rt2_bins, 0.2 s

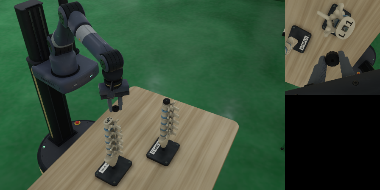R 630 -178 334, -1 0 -100, -58 -82 0, 28. Base. Camera 1244 -767 1089, -49 60 -63, 78 62 0

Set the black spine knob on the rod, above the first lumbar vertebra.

0 129 102 141 128 125 119 214 128 128 128
